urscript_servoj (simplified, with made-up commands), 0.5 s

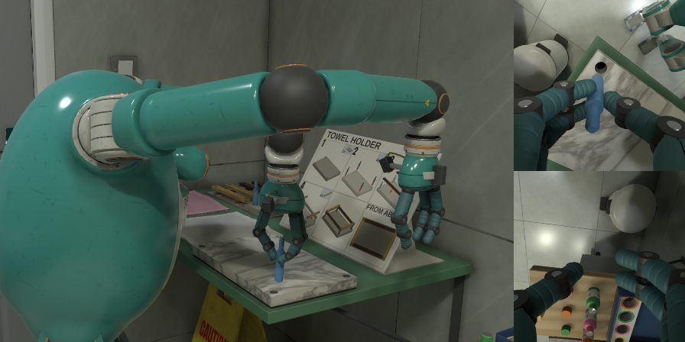R joints 98 71 -85 85 104 -85 3, 517 -321 179, 0 0 -100, 87 50 1, 29, tips 0 -24 145, 12 23 146, -12 23 146. L joints 98 7 -73 86 87 -90 61, 318 -161 100, -1 0 -100, -79 61 1, 5, tips 0 11 144, 12 -11 145, -12 -12 146. Torso joints 483. Base. Camera 21 -1277 507, 21 96 -21, 98 -21 3
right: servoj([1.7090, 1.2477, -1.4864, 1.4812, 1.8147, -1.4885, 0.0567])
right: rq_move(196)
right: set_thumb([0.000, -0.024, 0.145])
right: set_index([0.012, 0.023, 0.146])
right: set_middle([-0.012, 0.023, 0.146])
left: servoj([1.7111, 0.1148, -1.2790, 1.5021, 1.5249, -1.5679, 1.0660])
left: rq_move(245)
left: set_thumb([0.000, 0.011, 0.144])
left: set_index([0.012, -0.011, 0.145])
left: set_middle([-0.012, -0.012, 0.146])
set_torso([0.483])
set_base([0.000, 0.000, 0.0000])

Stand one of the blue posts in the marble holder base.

right: rq_move(195)
left: servoj([1.6824, 0.0930, -1.3103, 1.5217, 1.4820, -1.5364, 1.1007])
left: rq_move(255)
left: set_thumb([0.000, 0.004, 0.141])
left: set_index([0.012, -0.007, 0.143])
left: set_middle([-0.012, -0.005, 0.143])
set_base([0.000, 0.000, 0.0001])
